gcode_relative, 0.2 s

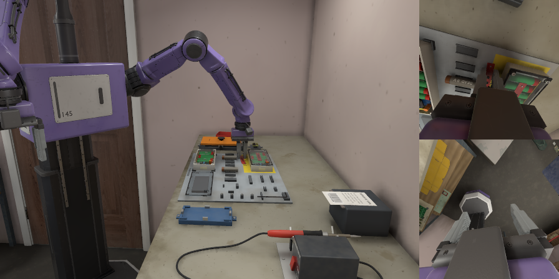R 415 -280 229, 0 0 -100, 0 -100 0, 94. L 367 570 18, 0 0 -100, 70 71 0, 15. Base. Camera 1125 -410 439, -67 69 -27, 72 70 -1

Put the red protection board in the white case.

T2 G91 G1 X0.0 Y0.0 Z3.0 A0.0 B0.0 C0.0 S12.6
